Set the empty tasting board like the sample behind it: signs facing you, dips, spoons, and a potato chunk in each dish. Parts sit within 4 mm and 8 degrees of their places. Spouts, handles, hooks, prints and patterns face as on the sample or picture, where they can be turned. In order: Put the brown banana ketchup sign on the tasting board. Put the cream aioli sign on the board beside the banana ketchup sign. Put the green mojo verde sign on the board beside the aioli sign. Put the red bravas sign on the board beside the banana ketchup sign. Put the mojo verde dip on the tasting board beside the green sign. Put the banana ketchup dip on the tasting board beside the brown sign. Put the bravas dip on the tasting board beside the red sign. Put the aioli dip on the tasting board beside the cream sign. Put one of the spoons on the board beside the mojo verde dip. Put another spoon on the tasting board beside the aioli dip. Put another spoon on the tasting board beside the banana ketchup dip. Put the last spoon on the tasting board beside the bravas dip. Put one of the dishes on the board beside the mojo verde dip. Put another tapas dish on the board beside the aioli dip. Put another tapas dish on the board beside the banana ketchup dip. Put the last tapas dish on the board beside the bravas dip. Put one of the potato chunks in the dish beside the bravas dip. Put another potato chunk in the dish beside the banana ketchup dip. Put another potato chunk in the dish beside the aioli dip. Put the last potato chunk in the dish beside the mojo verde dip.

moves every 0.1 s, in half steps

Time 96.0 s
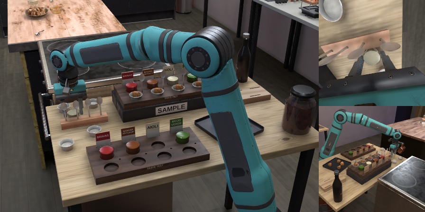C530 R418690562500600500405500468049

R503498499500500500497
R503496499
R503496499500500500497
hold
R503490499
R503478499
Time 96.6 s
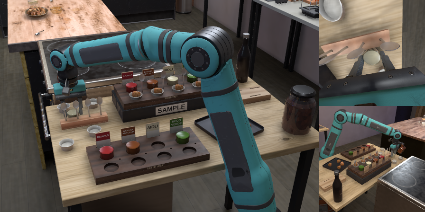C530 R418690562501600500405500468047

R506456506
R509432516501496503500
R518408527499492502500
R527392531500486500500
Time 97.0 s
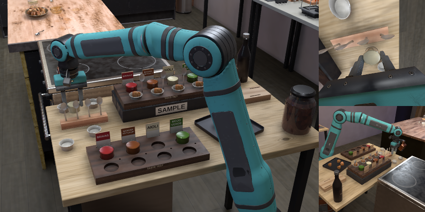C530 R419680565500600500406500465047

R542388526500480500500
R558392512500476500500
R575406487500474500500
R589426463500472500500
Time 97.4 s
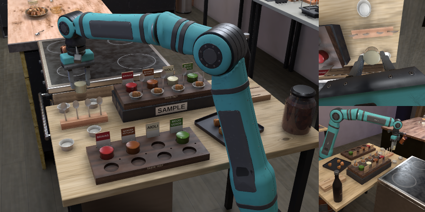C530 R428661568500600500412500453047

R597450441500472500500
R598470428500472500500
R598486421500474500500
R597496417500474500500
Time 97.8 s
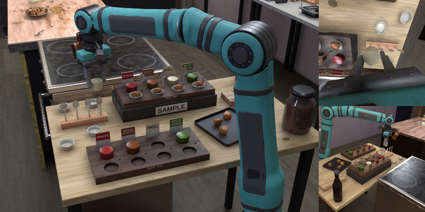C530 R446654556500600500422500438047

R595502415500474500500
R595504413500472500500
R595506413500472500500
R594508413500472500500
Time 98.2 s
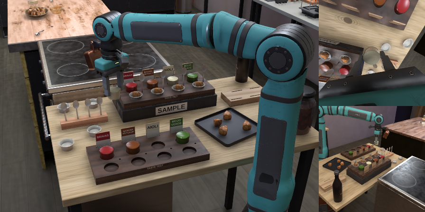C530 R463656540500600500434500425047

R593510415499474499500
R593510414499474498500
R592514416499472498500
R593520417500472500500
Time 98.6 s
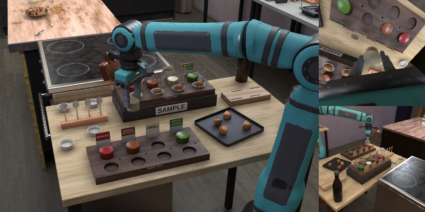C530 R479658525500600500447500415047

R593532426500474500500
R588544435500478500500
R570560453500482500500
R548574471498488501500
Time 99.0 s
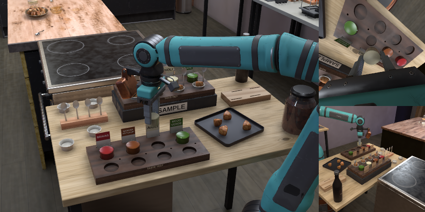C530 R495666513500600500461500408047

R527572486498492501500
R512556493
R505532496
hold
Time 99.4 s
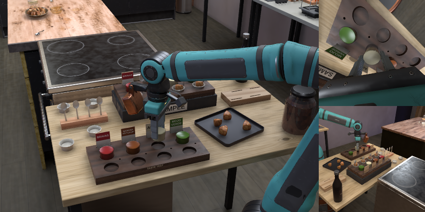C530 R498678511500600500464499407047

R502502499
hold
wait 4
R500498496
hold
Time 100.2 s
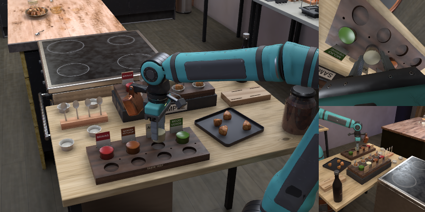C530 R498678511500600500464499407047

hold
hold
R500504500
R500514500502500499500
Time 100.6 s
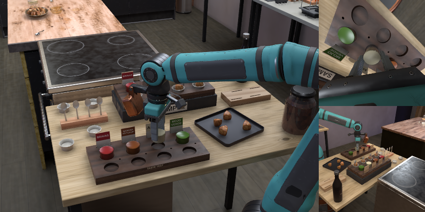C530 R498679511500600500464500407047

R500524500
R501530497
R501528497
R501524497
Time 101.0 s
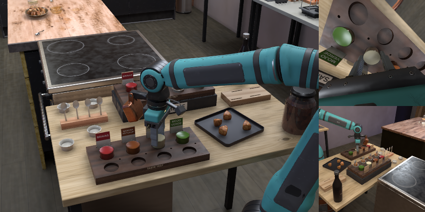C530 R498685511500600500464500407047

hold
hold
hold
R502498499500500500511
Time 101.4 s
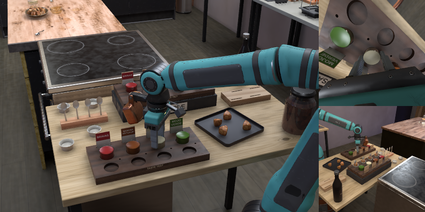C530 R498686511500600500464500407047

hold
hold
hold
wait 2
R501486497
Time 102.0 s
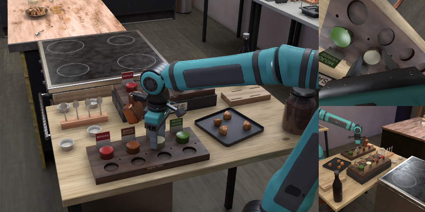C530 R498686511500600500464500407058

R499470498
R497442499501498502500
R493420503500496500500
R476402511500490500500
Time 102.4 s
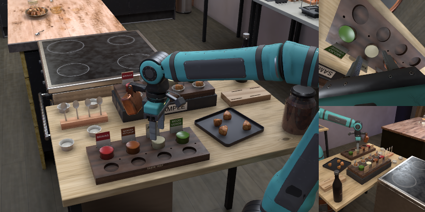C530 R497675511500600500465500406058

R454400519500486500497
R428412530500480500500
R410430540500476500497
R397452547500472500500
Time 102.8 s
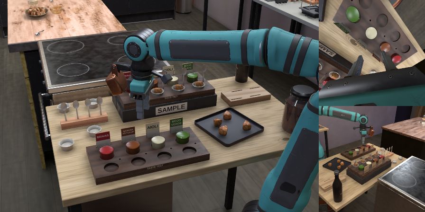C530 R484660517500600500478500402052

R390468548500472500497
R385480548500472500500
R386488548500474500497
R385492551500474500500
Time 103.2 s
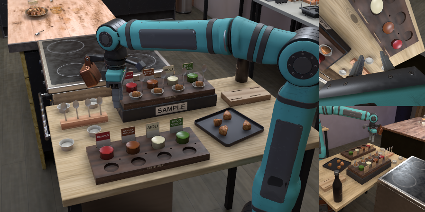C530 R463656526500600500495500400046

R387494550500472500497
R387494551500472500500
R387494550500472502497
R389494551500474502500
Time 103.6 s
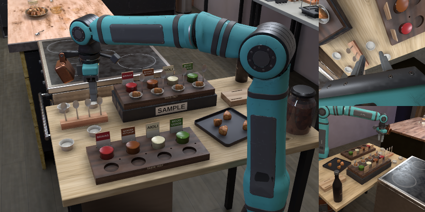C530 R442656536500600500513500401040

R390496551500474502497
R389502552500474500500
R392510553502476500497
R407528546502482500500
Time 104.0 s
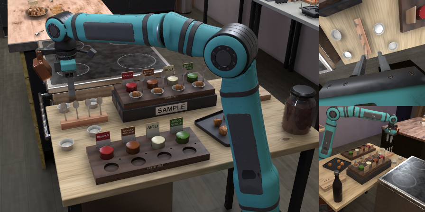C530 R421657546501600500528500404034

R428542536499488502497
R458544521499492502500
R480536510499496502497
R497520501
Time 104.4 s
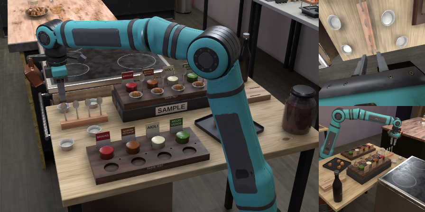C530 R414665550500600500533499406028

R502506501502500501497
hold
hold
R503498499
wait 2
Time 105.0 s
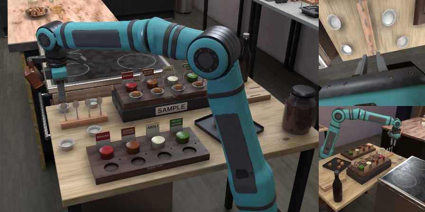C530 R414665550500600500533500406025

R503496499500500500497
R504496499
hold
hold
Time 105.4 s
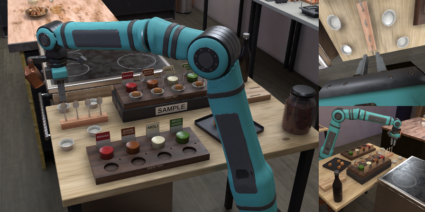C530 R414665550500600500533500406022

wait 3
R503502499
R503508499
R504518499499502502500
R504528499
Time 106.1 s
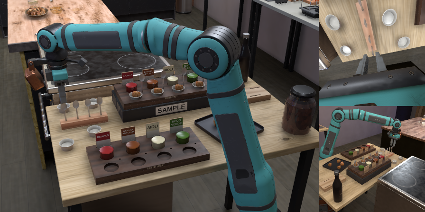C530 R414668550500600500532500405022

R504534501
R502534501500500500500
R503526499
R503516499500500500497
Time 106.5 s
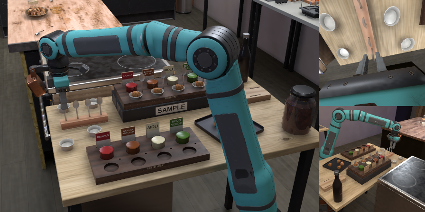C530 R414674550500600500532500405022

R503506499
R503504499500500500497
R503500499
R503498499500500500497
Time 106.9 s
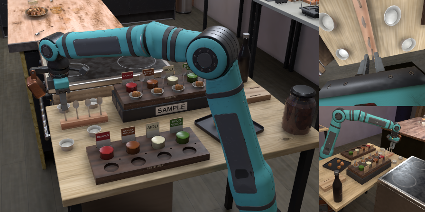C530 R414675550500600500532500405013

hold
R503496499500500500497
hold
R503498499500500500497
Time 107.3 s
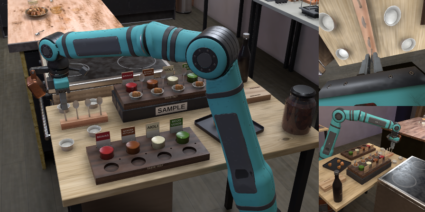C530 R414675550500600500532500405005

hold
R503496499500500500497
R503486499
R503472499
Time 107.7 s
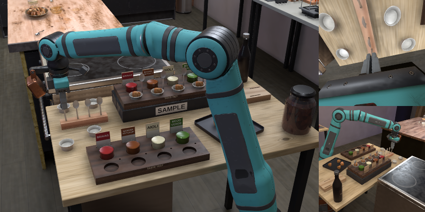C530 R414674550500600500532500405004

R503456499499500502507
R504444499
R510432495500500500500
R521424488
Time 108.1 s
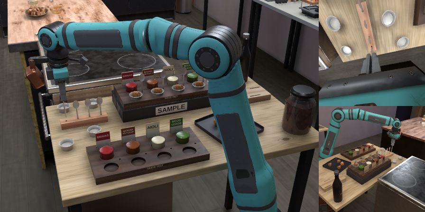C530 R415664550500600500532500405004

R546426471
R574438457
R599452449
R613466452499500502500
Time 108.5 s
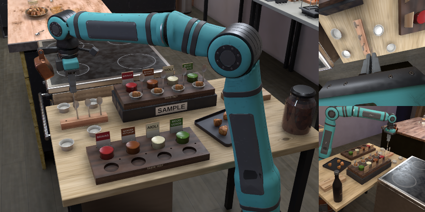C530 R428654542500600500532500405004

R620478456
R625486462
R626492464
R625496466
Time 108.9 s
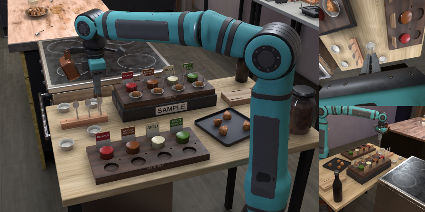C530 R451652535499600500532500405004

R625496466
R625494466
R626494464
R626492464500500500500
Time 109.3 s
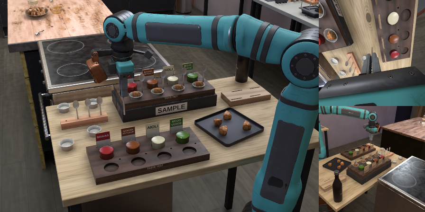C530 R473652529499600500532500405004

R626494465
R626494464499500502500
R626496464
R625498466
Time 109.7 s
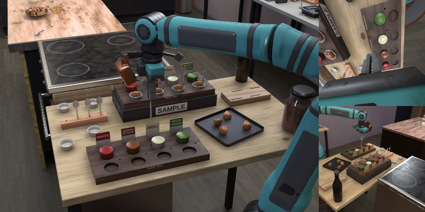C530 R496651523497600499532500405004

R625500466
R623504466
R622512465
R617526468
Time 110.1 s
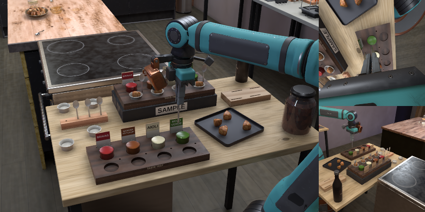C530 R518653517497600499532500405004

R593544475498500499500
R568560481
R537558491
R516544497
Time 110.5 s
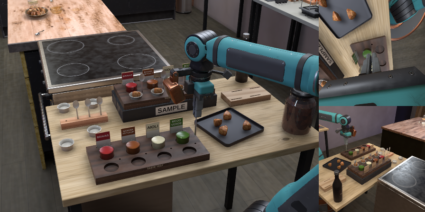C530 R530663514497600498532499405004

R503524499
hold
hold
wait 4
R498498499
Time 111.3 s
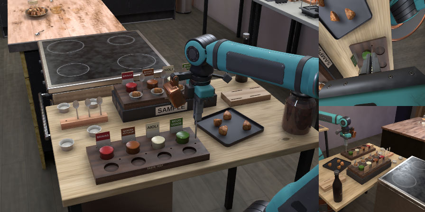C530 R530665514498600498532499405004

hold
hold
hold
R500504500502500501500
R501508498
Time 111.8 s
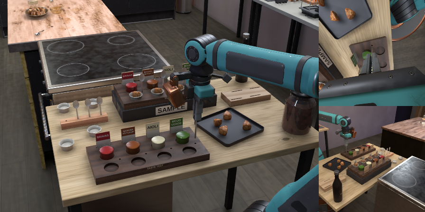C530 R530665514498600499532500405004

R503514499504500501500
R503516499
R503520499
R501524498
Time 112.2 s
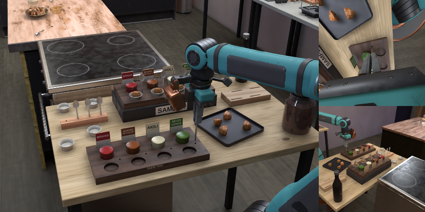C530 R530668514497600500532501405004

R500528500
R500530500
R500526500
R501522498
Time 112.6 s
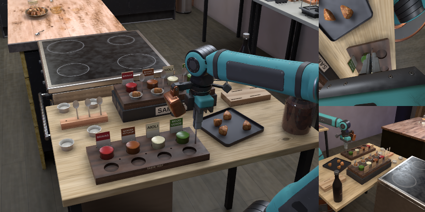C530 R530674514497600500532501405004

hold
hold
R498500499
hold
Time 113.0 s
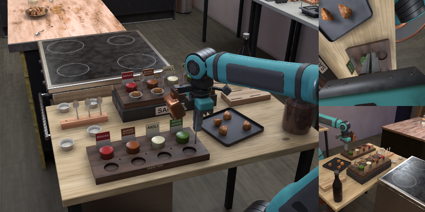C530 R530675513497600500532501405004

hold
R500498500500498500517
hold
hold
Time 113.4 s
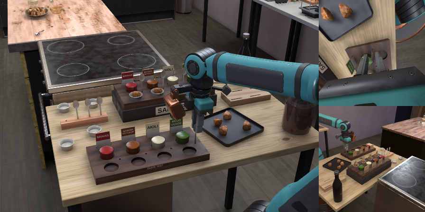C530 R530675514497600500533501406021

hold
hold
hold
R500486500
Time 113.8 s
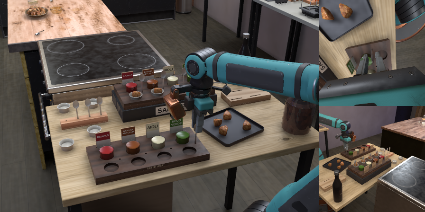C530 R530675514497600500533501406021

R500472500
R498448499
R492430504
R469424515
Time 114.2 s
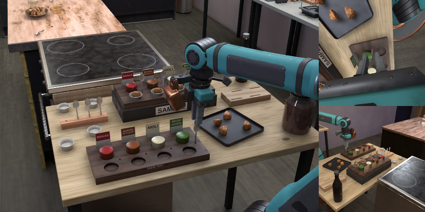C530 R529665514497600500533501406021

R443430531
R417446545
R398464556501500498500
R390478559
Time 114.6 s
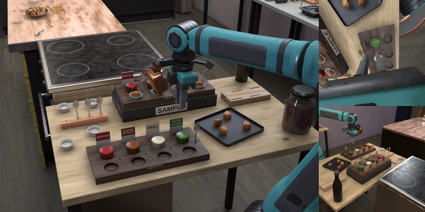C530 R514656522498600501533501406021

R386488560
R388492560
R386494560500500500500
R388494560
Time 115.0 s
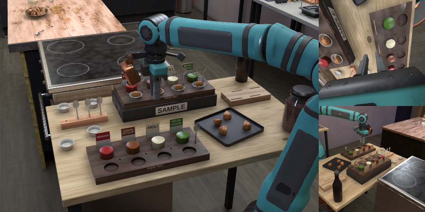C530 R493655534498600500533501406021

R389496559500500500500
R389496557
R389496559500500500500
R389496559
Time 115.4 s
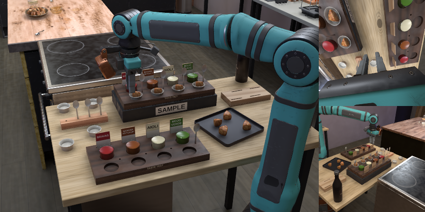C530 R472654545499600500533500406021

R389500559500500500500
R391508559
R393518558501500498500
R408534551
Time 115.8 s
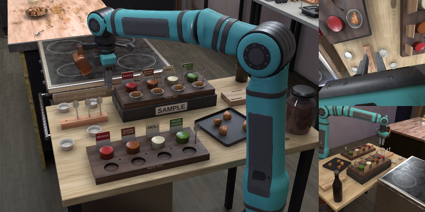C530 R452656556500600500533500406021

R425548540
R455548525
R479538512
R497520501
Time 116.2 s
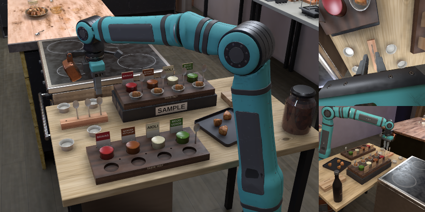C530 R444665560501600500533500406021

hold
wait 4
R504496499
hold
hold
